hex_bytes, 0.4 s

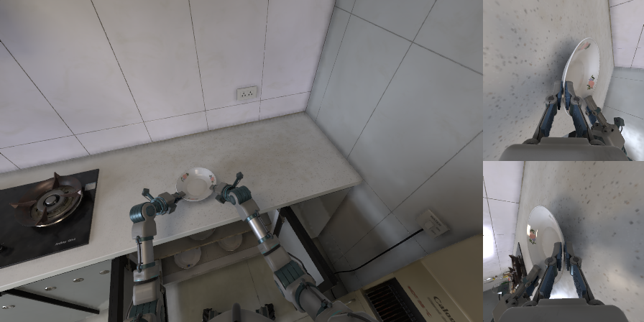R -125 828 550, -56 60 57, 62 76 -20, 5. L -268 826 511, 35 61 71, 44 -77 45, 5. Base. Camera 1279, 0 76 66, 100 0 0

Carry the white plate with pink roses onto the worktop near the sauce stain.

7F189C8DA800800800FFF8247458BB800800800FFF800800800
